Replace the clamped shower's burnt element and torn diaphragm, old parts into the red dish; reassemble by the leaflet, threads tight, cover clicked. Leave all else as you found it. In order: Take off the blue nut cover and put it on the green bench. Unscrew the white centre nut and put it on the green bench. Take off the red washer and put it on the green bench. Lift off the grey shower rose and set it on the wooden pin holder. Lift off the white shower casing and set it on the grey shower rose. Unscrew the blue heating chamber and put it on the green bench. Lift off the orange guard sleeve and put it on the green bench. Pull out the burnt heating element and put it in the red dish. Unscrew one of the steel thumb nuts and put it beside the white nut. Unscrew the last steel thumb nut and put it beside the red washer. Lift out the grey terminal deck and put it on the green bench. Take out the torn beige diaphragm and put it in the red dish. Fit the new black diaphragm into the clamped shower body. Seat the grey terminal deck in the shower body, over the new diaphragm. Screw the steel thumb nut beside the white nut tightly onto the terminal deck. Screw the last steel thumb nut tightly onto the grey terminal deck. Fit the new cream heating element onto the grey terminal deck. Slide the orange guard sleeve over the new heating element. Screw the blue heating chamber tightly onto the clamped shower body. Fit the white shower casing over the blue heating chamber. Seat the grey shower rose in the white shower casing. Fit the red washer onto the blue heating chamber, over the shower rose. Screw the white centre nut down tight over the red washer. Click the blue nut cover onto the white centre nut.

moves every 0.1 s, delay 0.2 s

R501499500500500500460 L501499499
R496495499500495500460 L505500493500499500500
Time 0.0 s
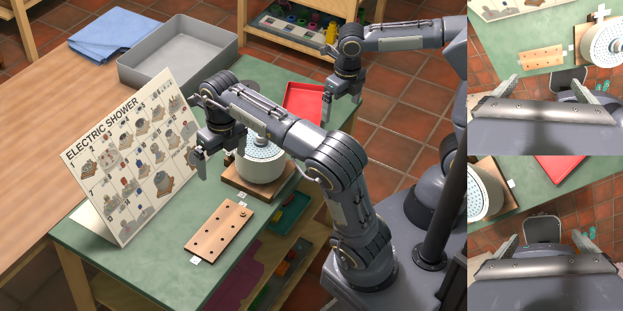C545 R567772564500600500577500564110e642698551 L486761502500600500576500565110e540699446

R488489498500486500460 L512500484500496500500
R477484497500475500500 L521502470500493500500
R466481497500464500500 L529505458500491500500
R464484497500462500460 L533511452500489500500
R470491497500468501460 L534517451500488500500
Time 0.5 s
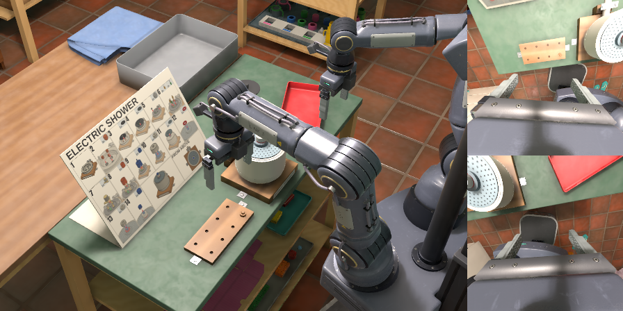C545 R557766563500600500551500586083e634699553 L493762491500600500570500571110e550699436

R483496498500480501467 L534522452500489500500
R493498500 L533527453499489500500
L532532455499490500500
R501500500500500500500 L530537456500490500500
L528539459500491500500
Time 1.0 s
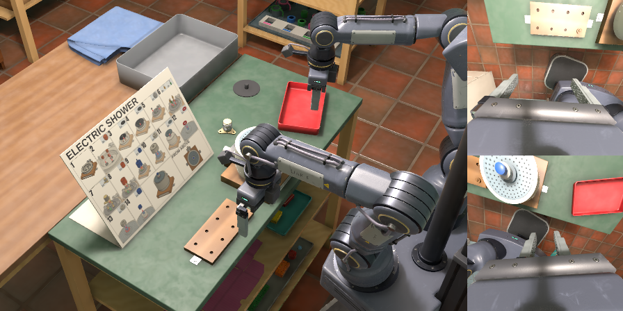C545 R548763563500600500521500598036e626701555 L509775466500600500555500584110e573704421

L526539464500492499500
L522534471499493499500
L516527478499495500500
L509515487
L504506495500499500500
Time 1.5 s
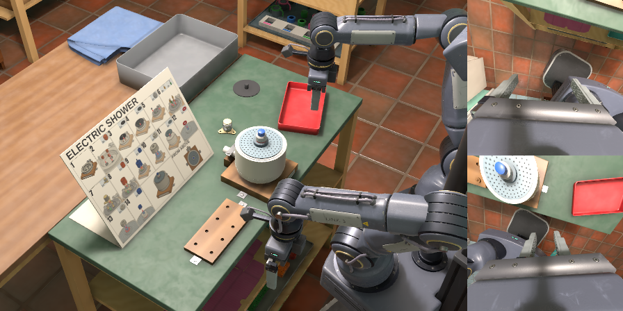C545 R548763563500600500521500598036e626701555 L521794449500600500543500590110e589710418

hold
hold
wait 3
R502499500 L501499499
hold
hold
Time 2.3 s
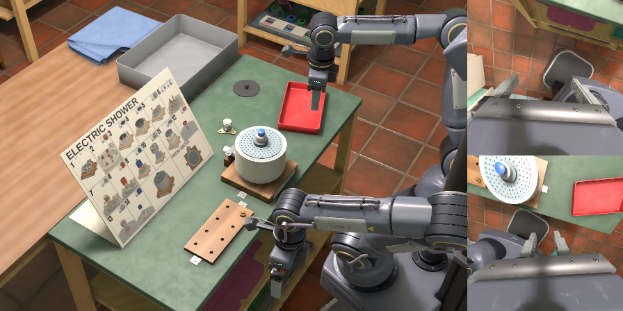C545 R548763563500600500521500598036e626701555 L522795447500600500542500591110e590710418

hold
B501500502
B505501511
B513504528
B521507546
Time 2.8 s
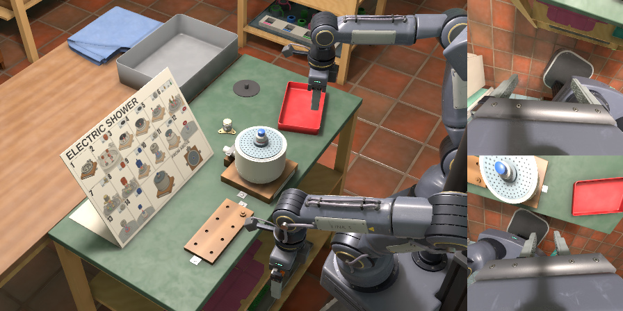C545 R548763562500600500520500598036e625701555 L522795446500600500541500591110e590710418

B526509558
B528509563
B527509562
B523508552
B518506540
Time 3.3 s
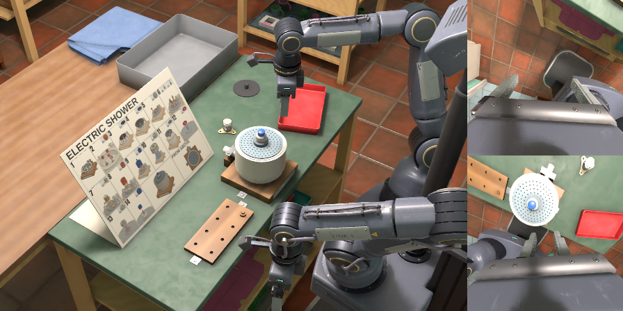C545 R521763554500600500501500600036e599701563 L519795436500600500522500597110e591710421

B510503522
hold
hold
hold
hold
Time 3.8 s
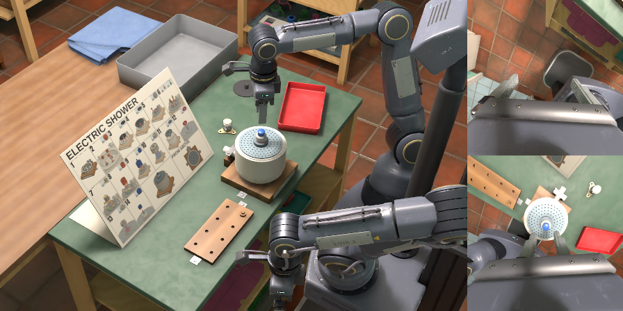C545 R512763550500600500493500600036e588701564 L519795431500600500515500599110e592710422

hold
hold
R501507501
R501516502
R501522502
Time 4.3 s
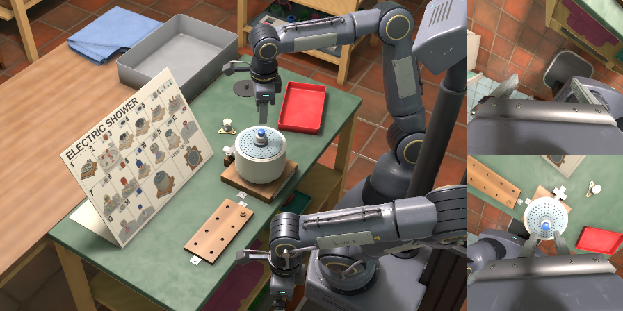C545 R512764550500600500493500600036e588701564 L518795431500600500515500599110e592710422

R501523502
R501522501
R501521500
R501517500
R501512500
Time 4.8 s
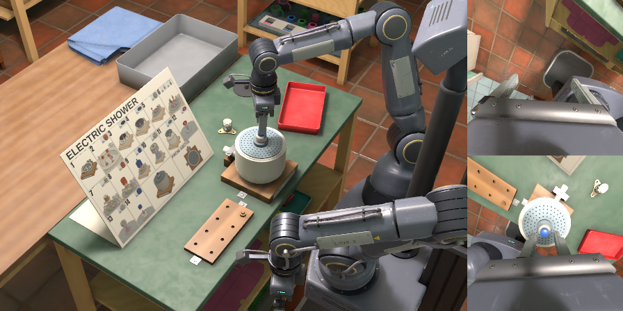C545 R512775551500600500493500600036e587701565 L518795431500600500515500599110e591710423

hold
R501501500
hold
R501500500500500501465
hold
R501499500500500500500
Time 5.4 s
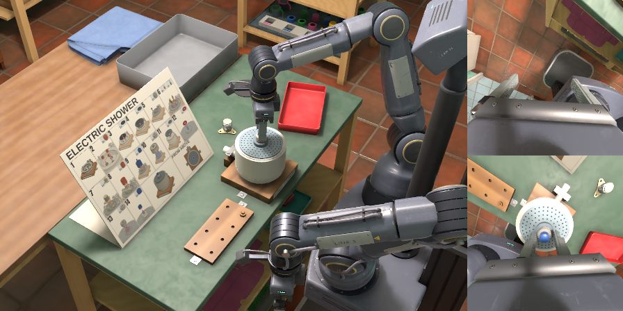C545 R512779551500600500493500600036e586702565 L518795431500600500515500599110e591710423

hold
hold
hold
hold
hold
